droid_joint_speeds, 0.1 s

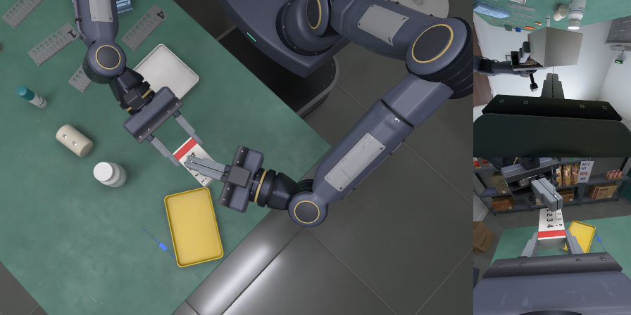R joints -7 63 44 71 6 38 106, 504 243 174, -8 90 -43, 100 9 0, 50. L joints 63 26 38 97 57 68 -122, 509 282 226, 52 -85 -10, 85 52 1, 0. Torso joints 479. Camera 509 420 951, -9 -13 -99, -78 63 -1

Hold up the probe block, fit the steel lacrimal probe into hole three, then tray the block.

[-0.02, 0.00, 0.00, 0.00, 0.00, -0.01, 0.01, 0.64, -0.01, 0.06, -0.02, 0.01, -0.01, -0.03, -0.06, 1.00, 0.000]
